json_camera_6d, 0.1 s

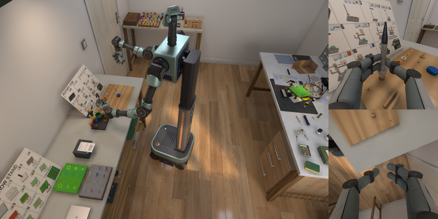R -435 -466 1973, 0 66 75, -88 -36 31, 17, tips 0 -18 146, 12 16 147, -12 16 147. L -575 -76 1775, -57 -45 69, 82 -41 40, 5, tips 0 11 144, 12 -10 146, -12 -11 146. Base. Camera 1384, 0 -66 -75
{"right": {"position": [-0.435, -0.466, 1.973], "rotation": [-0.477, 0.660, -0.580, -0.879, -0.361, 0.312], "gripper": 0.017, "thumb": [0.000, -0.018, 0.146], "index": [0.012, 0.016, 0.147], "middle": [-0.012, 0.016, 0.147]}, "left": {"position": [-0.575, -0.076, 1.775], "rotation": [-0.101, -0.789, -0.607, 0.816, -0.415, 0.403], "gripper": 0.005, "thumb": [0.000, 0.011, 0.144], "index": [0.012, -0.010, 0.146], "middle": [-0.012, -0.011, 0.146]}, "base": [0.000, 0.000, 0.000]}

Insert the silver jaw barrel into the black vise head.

{"right": {"position": [-0.435, -0.466, 1.973], "rotation": [-0.477, 0.660, -0.580, -0.879, -0.362, 0.311], "gripper": 0.018, "thumb": [0.000, -0.018, 0.146], "index": [0.012, 0.017, 0.147], "middle": [-0.012, 0.017, 0.147]}, "left": {"position": [-0.549, -0.063, 1.740], "rotation": [-0.147, -0.892, -0.427, 0.856, -0.331, 0.397], "gripper": 0.000, "thumb": [0.000, -0.017, 0.127], "index": [0.012, 0.013, 0.134], "middle": [-0.012, 0.012, 0.134]}, "base": [0.000, 0.000, 0.000]}
